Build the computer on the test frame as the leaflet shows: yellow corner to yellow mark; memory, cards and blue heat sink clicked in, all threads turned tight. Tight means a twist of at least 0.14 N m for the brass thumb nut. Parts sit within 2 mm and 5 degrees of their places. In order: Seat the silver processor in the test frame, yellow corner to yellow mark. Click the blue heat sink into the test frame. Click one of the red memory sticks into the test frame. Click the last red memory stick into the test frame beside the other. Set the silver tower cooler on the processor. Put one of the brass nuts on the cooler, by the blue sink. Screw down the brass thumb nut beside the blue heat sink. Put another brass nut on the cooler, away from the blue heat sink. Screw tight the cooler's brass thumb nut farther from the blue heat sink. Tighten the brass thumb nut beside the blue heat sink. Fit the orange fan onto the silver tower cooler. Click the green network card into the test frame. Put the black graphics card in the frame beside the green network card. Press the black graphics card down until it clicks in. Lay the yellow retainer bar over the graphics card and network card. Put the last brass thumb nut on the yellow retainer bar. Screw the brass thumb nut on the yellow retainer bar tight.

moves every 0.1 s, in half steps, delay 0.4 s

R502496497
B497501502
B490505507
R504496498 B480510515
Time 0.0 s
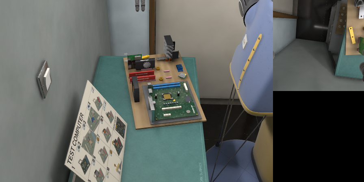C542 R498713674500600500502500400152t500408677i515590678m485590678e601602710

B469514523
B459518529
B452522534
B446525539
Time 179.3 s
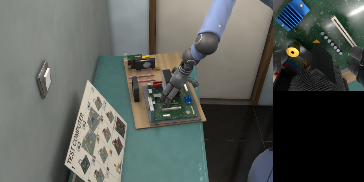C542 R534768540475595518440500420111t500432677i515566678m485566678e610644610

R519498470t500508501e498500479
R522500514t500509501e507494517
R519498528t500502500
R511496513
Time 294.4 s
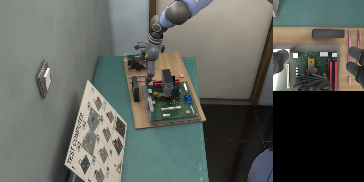C542 R502738548486599505494494600106t500435677i515563678m485563678e610643598

R500530503
R503512500
hold
hold
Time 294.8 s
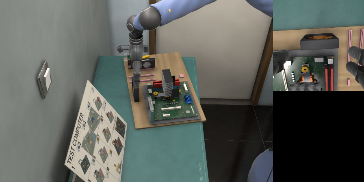C542 R494748553500600501498499600106t500435677i515563678m485563678e602654592

hold
R501520498
R503540500
R503544500
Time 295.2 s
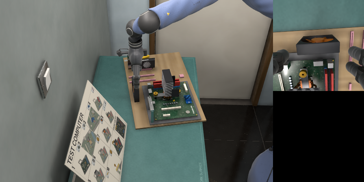C542 R494751554500600501498499600106t500435677i515563678m485563678e602655593

R501532498
R502514497
R504502498
hold
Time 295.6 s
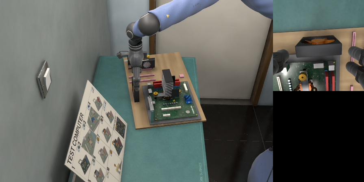C542 R494757554500600501498499600106t500435677i515563678m485563678e600658595

hold
Rt500507500i500496500m500495500
Rt500515500i500488500m500488500
Rt500513500m500487500
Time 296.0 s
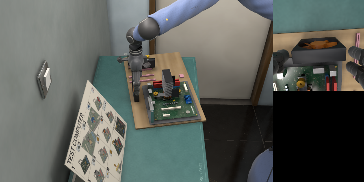C542 R494760554500600501498499600106t500435677i515563678m485563678e599659596

Ri500489500m500495500
Rt500491499i500501500m500495500
Rt500498500i500496500
Rt500506500i500492500m500492500
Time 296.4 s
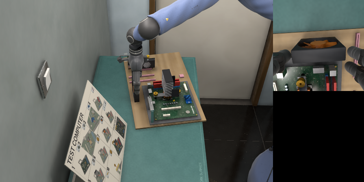C542 R494760554500600501498499600090t500444677i515557678m485556678e599659596

Rt500517499i500484499m500487499
Rt500516499m500488499
Rt500516498i500482498m500489498
Rt500516498i500480498m500492499
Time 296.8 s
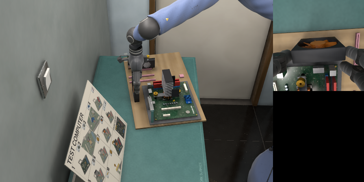C542 R494760554500600501498499600088t500442677i515554678m485550678e599659596

Rt500516498i500479498
Rt500513499i500482499m500499501
Rt500509499i500484499m500503501
Rt500506500i500486499m500506501
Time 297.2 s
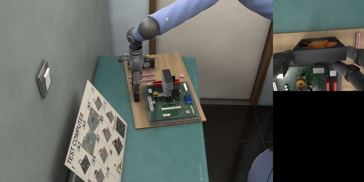C542 R494760554500600501498499600076t500447677i515554678m485536676e599659596

Rt500504500i500488500m500506501
Rt500503500i500489499m500505500
Rt500507500i500486499m500501500
Rt500513499i500483498m500496499
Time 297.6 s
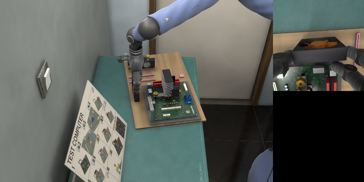C542 R494760554500600501498499600076t500446676i515555678m485536677e599659596

Rt500518498i500480498m500493499
Rm500493499
Rt500516499i500482499m500497500
Rt500511499i500484499m500501500
Rt500508500i500486499m500505501
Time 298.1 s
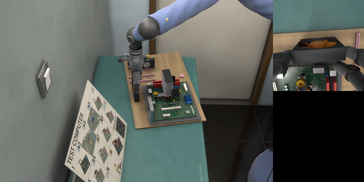C542 R494760554500600501498499600078t500445677i515554678m485538677e599659596

R503494500t500504500i500488499m500507501
R509474504t500503500i500489499m500507501
R521452512500502500500t500505500i500488499m500503500
R542434528t500510500i500485499m500498500
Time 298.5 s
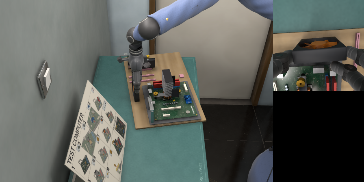C542 R494760554500600501498499600076t500447676i515555678m485535677e599659596

R561428539t500516499i500482499m500493499
R571426549501502498500t500518498i500480498m500492498
R573428550m500494499
R575434547501502498500t500513499i500482499m500499500
